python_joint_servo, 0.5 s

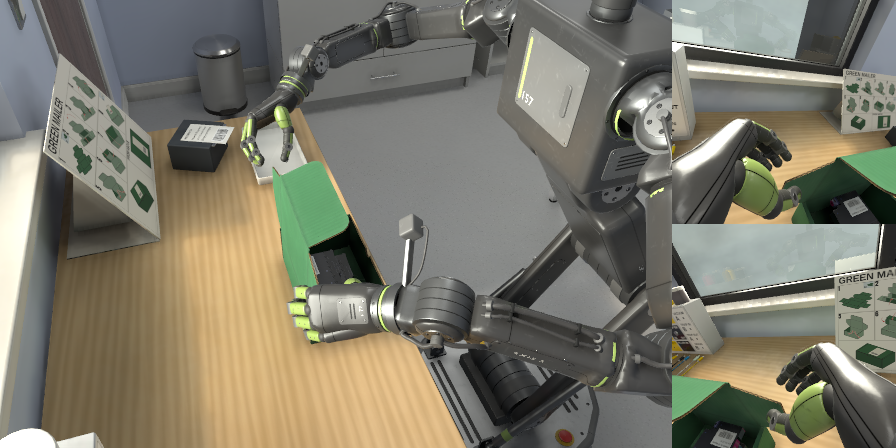R joints 44 61 -48 103 84 -32 43, 543 -189 1011, 8 77 -64, 100 -3 9, 31, tips 15 24 124, 21 70 125, 4 70 125, -13 71 121, -28 72 109. L joints 37 52 -35 100 82 -43 36, 549 172 1010, 3 -77 -64, -100 3 -9, 32, tips 14 -23 125, 21 -70 125, 4 -70 125, -12 -71 122, -28 -72 109. Torso joints 455. Base. Camera 684 717 1641, -21 -72 -66, -96 29 -1
right.servo_j([0.762, 1.060, -0.836, 1.792, 1.464, -0.560, 0.756])
right.gripper.move(0.031)
right.move_thumb(0.015, 0.024, 0.124)
right.move_index(0.021, 0.070, 0.125)
right.move_middle(0.004, 0.070, 0.125)
right.move_ring(-0.013, 0.071, 0.121)
right.move_little(-0.028, 0.072, 0.109)
left.servo_j([0.653, 0.900, -0.606, 1.737, 1.436, -0.752, 0.631])
left.gripper.move(0.032)
left.move_thumb(0.014, -0.023, 0.125)
left.move_index(0.021, -0.070, 0.125)
left.move_middle(0.004, -0.070, 0.125)
left.move_ring(-0.012, -0.071, 0.122)
left.move_little(-0.028, -0.072, 0.109)
torso.move(0.455)
base.move(0.000, 0.000, 0.000)

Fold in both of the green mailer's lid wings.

right.servo_j([0.757, 0.975, -0.903, 1.786, 1.269, -0.514, 0.901])
right.move_index(0.021, 0.071, 0.126)
right.move_ring(-0.012, 0.070, 0.122)
left.servo_j([0.635, 0.819, -0.659, 1.731, 1.306, -0.709, 0.704])
left.move_ring(-0.012, -0.070, 0.122)
